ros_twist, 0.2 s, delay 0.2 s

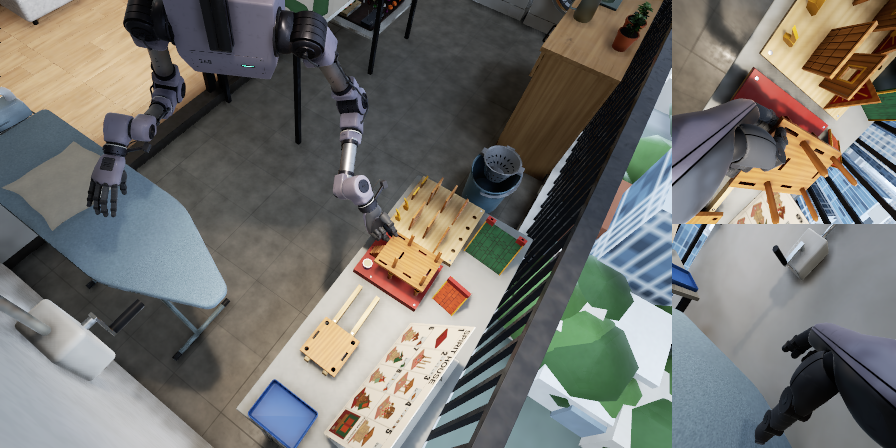R 418 -301 260, 39 -10 -91, 92 9 39, 96, tips 15 -12 123, 26 105 124, 5 106 125, -16 106 122, -40 102 103. L 349 569 116, 65 75 -10, 17 -2 99, 2, tips 27 -72 103, 24 -90 125, 5 -88 126, -11 -37 59, -27 -36 55. Base. Camera 1099 354 1381, -52 0 -85, -9 99 6

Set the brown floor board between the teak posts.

right_twist: {linear: {x: 0.000, y: 0.000, z: 0.000}, angular: {x: 0.00, y: 0.00, z: 0.00}}
right_gripper: {position: 0.096}
right_thumb: {thumb_x: 0.000, thumb_y: 0.000, thumb_z: 0.000}
right_index: {index_x: 0.000, index_y: 0.000, index_z: 0.000}
right_middle: {middle_x: 0.000, middle_y: 0.000, middle_z: 0.000}
right_ring: {ring_x: 0.000, ring_y: 0.000, ring_z: 0.000}
right_little: {little_x: 0.000, little_y: 0.000, little_z: 0.000}
left_twist: {linear: {x: -0.002, y: -0.001, z: -0.052}, angular: {x: 0.00, y: 0.00, z: 0.00}}
left_gripper: {position: 0.000}
left_thumb: {thumb_x: 0.000, thumb_y: 0.000, thumb_z: 0.000}
left_index: {index_x: 0.000, index_y: 0.000, index_z: 0.000}
left_middle: {middle_x: 0.000, middle_y: 0.000, middle_z: 0.000}
left_ring: {ring_x: 0.000, ring_y: 0.000, ring_z: 0.000}
left_little: {little_x: 0.000, little_y: 0.000, little_z: 0.000}
cmd_vel: {linear: {x: 0.000, y: 0.000}, angular: {z: 0.00}}
